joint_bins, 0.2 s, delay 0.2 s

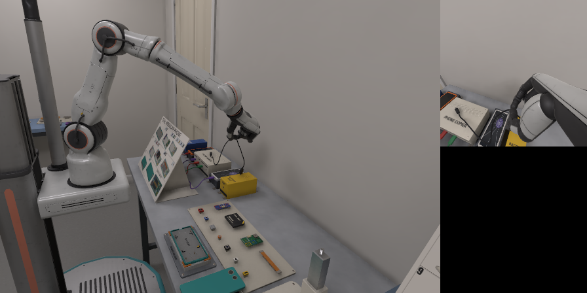R joints 28 15 104 40 57 -67, 644 -95 241, 0 47 -88, 100 0 0, 0, tips 25 57 155, 27 75 157, 10 64 89, -14 61 80, -31 59 72. Torso joints 490. Base. Camera 96 -1029 590, 42 84 -33, 90 -44 4

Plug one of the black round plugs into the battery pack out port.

131 127 145 140 122 105 0 128 128 128 128 128 128 128 128 128 128 128 128 128 128 128 128 128 128 128
